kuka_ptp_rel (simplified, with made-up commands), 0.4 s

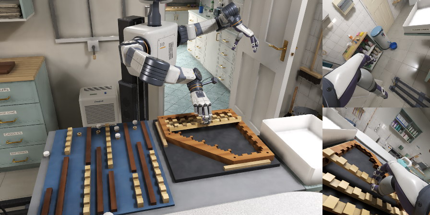R joints 97 36 -117 128 41 -110 137, 490 -207 73, 26 -20 -95, 69 -65 33, 13, tips 16 32 124, 24 59 125, 6 59 125, -10 43 56, -22 42 51. L joints 104 71 -72 129 77 -100 70, 451 300 278, 0 0 -100, -96 -30 0, 96, tips 15 12 123, 21 -106 124, 4 -106 125, -13 -107 122, -28 -104 102. Torso joints 677. Base. Camera 921 -1163 700, -51 72 -48, 81 58 1

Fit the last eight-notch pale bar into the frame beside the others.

R: PTP_REL {A1 0.12, A2 -0.96, A3 -0.94, A4 -0.85, A5 0.88, A6 -0.42, A7 -0.19}
R: GRIP(0.0)
R: SET_thumb({thumb_x -1.3, thumb_y -1.3, thumb_z 0.3})
R: SET_middle({middle_x 0.4, middle_y 1.2, middle_z 0.5})
L: PTP_REL {A1 0.00, A2 0.04, A3 0.02, A4 -0.09, A5 0.02, A6 0.03, A7 -0.11}
